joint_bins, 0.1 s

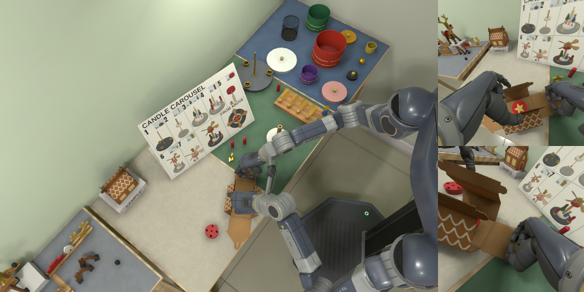R joints 53 35 -86 91 27 -52 43, 524 -98 -5, 1 35 -94, 100 0 1, 0, tips 18 37 104, 19 57 106, 7 44 71, -10 41 63, -21 40 57. L joints 25 41 -64 101 18 -80 65, 524 16 122, 5 -36 -93, -99 -15 0, 49, tips 15 -3 124, 15 -90 125, 6 -44 74, -10 -40 66, -21 -39 59. Torso joints 496. Base. Camera 469 409 1363, 13 -41 -90, -98 -18 -5

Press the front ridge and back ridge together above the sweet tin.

128 128 128 128 128 128 128 7 128 128 128 128 128 128 128 128 128 128 128 128 128 128 128 136 123 130 130 138 137 118 129 128 128 128 128 128 128 128 128 128 128 128 128 128 128 128 128 128 128 128
